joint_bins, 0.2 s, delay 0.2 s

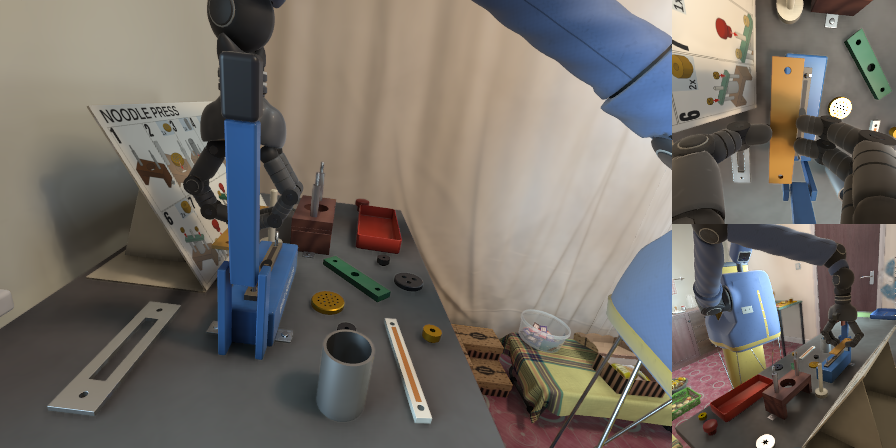R joints 122 11 -118 96 -67 31 -21, 756 47 126, -4 -1 -100, -97 -23 4, 26, tips 0 -26 159, 15 23 160, -15 23 160. Torso joints 463. Base. Camera 525 463 316, 21 -91 -36, -96 -26 12

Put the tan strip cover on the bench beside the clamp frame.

125 111 128 107 126 135 125 19 128 128 128 128 128 128 128 128 128 128 128 128 128
